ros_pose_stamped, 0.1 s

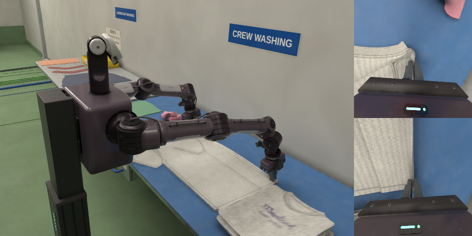R 721 -324 850, 23 0 -97, 97 -1 23, 5. L 732 297 849, 22 0 -97, 97 -1 22, 4. Base. Camera -306 -1031 1629, 52 76 -39, 83 -56 2
right_pose: {position: {x: 0.7210, y: -0.3237, z: 0.8496}, orientation: {x: 0.705, y: 0.700, z: 0.080, w: 0.080}}
right_gripper: {position: 0.0049}
left_pose: {position: {x: 0.7319, y: 0.2965, z: 0.8486}, orientation: {x: 0.707, y: 0.698, z: 0.080, w: 0.079}}
left_gripper: {position: 0.0039}
base: {forward: 0.0000, left: 0.0000, turn_left: 0.000}

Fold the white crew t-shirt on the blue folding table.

right_pose: {position: {x: 0.7209, y: -0.3240, z: 0.8495}, orientation: {x: 0.705, y: 0.700, z: 0.080, w: 0.081}}
right_gripper: {position: 0.0299}
left_pose: {position: {x: 0.7321, y: 0.2970, z: 0.8486}, orientation: {x: 0.707, y: 0.698, z: 0.080, w: 0.079}}
left_gripper: {position: 0.0299}
base: {forward: -0.0002, left: -0.0001, turn_left: 0.000}
